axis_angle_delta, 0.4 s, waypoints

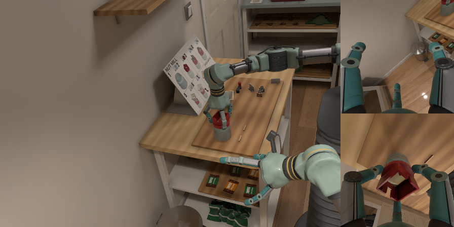R 597 21 106, 0 0 -100, -99 -11 0, 70, tips 0 -43 146, 38 22 146, -37 21 147. L 362 433 282, 84 -13 -52, -21 -97 -9, 142, tips 0 82 147, 71 -41 147, -71 -41 147. Base. Camera 148 1037 986, 46 -67 -58, -87 -45 -18

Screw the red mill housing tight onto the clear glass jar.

right position: 0.0 0.0 -1.5; gripper: 5.2; thumb: 0.0 3.4 -1.2; index: -4.0 -2.3 -1.9; middle: 3.9 -2.2 -1.9
left position: 0.0 0.0 0.0; rotation: 0.97 0.23 -0.01 0.1
base: 0.0 0.0 0.0
